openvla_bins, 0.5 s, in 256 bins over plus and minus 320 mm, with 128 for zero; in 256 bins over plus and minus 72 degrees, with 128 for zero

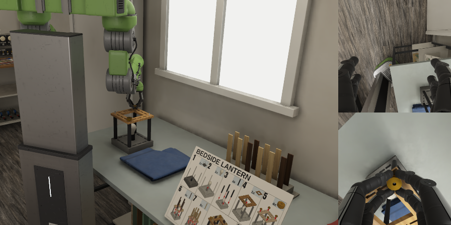R -197 -39 1907, -4 94 34, 99 -1 12, 2, tips 19 -10 147, 18 9 147, -18 8 147, -18 -8 147. L -686 -216 1946, -3 94 34, 85 -15 50, 126, tips 18 74 147, 18 -74 147, -18 -74 147, -18 74 147. Base. Camera 826, 4 -94 -34

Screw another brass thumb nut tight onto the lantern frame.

128 128 128 127 161 140 1 128 130 127 128 125 126 128 124 126 128 132 126 128 128 128 128 128 128 255 128 128 128 128 128 128 128 128 128 128 128 128 128 128 128
